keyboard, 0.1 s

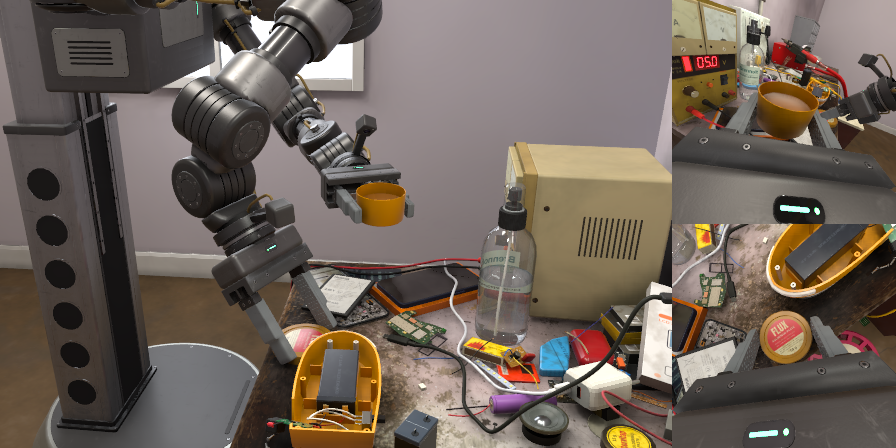R -37 395 635, 50 80 -33, -55 0 -84, 71. L 61 311 817, 28 5 -96, -96 0 -28, 64. Camera 412, 0 38 93, 100 0 0

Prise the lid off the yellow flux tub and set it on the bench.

R> w1 z15 L> x10
